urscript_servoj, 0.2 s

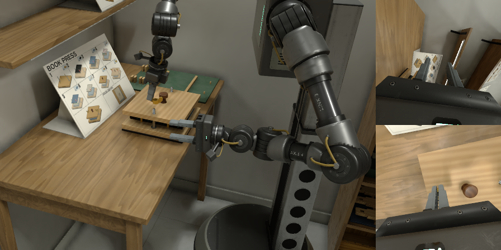R joints 96 -6 -120 93 -63 -7 -160, 496 0 153, 19 -4 -98, -18 -98 0, 4. L joints -35 38 -24 131 32 -4 106, 379 295 198, 99 -16 -5, 5 1 100, 40. Torso joints 825. Base. Camera 294 1355 854, 3 -86 -51, -100 -7 6
servoj([1.6711, -0.1131, -2.0992, 1.6266, -1.0939, -0.1157, -2.7929]) # right
rq_move(245) # right
servoj([-0.6027, 0.6649, -0.4187, 2.2937, 0.5507, -0.0743, 1.8545]) # left
rq_move(163) # left
set_torso([0.825])
set_base([0.000, 0.000, 0.0000])

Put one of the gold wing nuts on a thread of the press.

servoj([1.6698, -0.1172, -2.0988, 1.6188, -1.0935, -0.1130, -2.7949]) # right
rq_move(254) # right
set_base([0.000, 0.000, -0.0002])
